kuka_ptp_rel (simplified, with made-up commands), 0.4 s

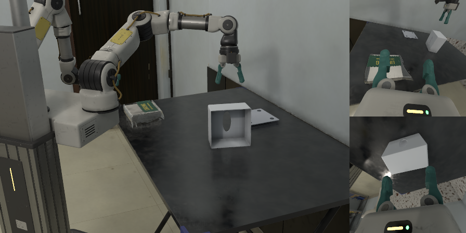R joints 0 61 -81 81 -132 -83 -107, 365 -530 235, -18 -9 -98, 51 -86 -1, 72. L joints -27 29 -14 145 -49 -82 -170, 375 -37 187, 46 -87 -15, -88 -47 1, 72. Torso joints 601. Camera -1036 -1005 673, 83 42 -36, 43 -90 -4

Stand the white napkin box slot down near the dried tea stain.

R: PTP_REL {A1 12.88, A2 -4.93, A3 7.21, A4 -2.20, A5 8.07, A6 -2.41, A7 -8.60}
R: GRIP(43.7)
